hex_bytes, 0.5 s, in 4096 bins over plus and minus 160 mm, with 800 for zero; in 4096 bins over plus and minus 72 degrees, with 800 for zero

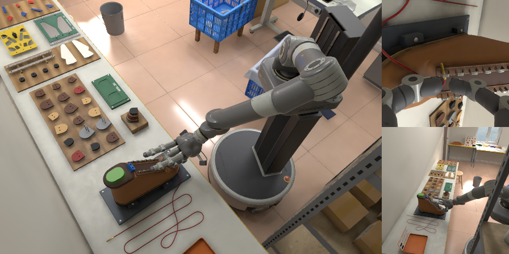R -48 1011 507, -70 62 -36, -51 -79 -34, 8, tips 0 -17 158, 30 122 159, 0 15 160, -30 125 157. Base. Camera 1128, 4 82 57, 100 -5 0

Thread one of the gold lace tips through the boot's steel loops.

8A47F87CF83982F797F16800800800800800800800800800800800800800800800
